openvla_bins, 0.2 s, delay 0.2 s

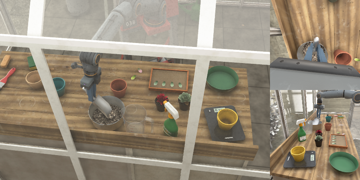R -222 38 1786, -5 71 71, 41 -63 66, 17. Camera 1522, -4 -64 -77

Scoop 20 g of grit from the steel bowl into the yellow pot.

123 123 134 124 166 132 0
